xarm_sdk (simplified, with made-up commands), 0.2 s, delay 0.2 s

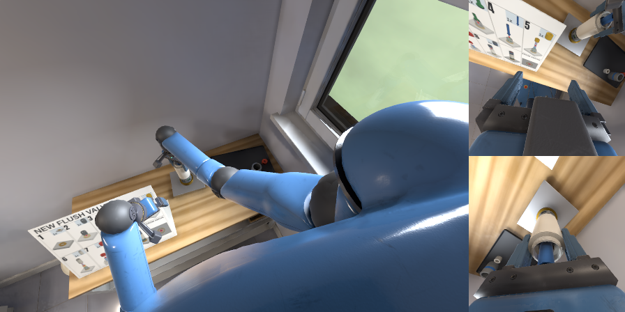R 617 -38 175, 0 0 -100, 80 60 0, 58. L 402 115 308, 33 -10 -94, 9 -99 14, 94. Base. Camera 91 -35 949, 48 -27 -83, -50 -87 0
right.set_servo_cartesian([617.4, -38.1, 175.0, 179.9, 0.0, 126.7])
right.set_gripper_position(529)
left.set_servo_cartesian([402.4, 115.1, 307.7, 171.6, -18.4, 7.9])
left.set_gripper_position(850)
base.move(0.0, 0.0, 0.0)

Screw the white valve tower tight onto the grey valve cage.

right.set_servo_cartesian([616.8, -37.6, 172.6, 180.4, -0.3, 76.9])
right.set_gripper_position(485)
left.set_servo_cartesian([402.8, 115.4, 307.5, 171.6, -18.4, 7.9])
base.move(-0.1, 0.1, 0.0)
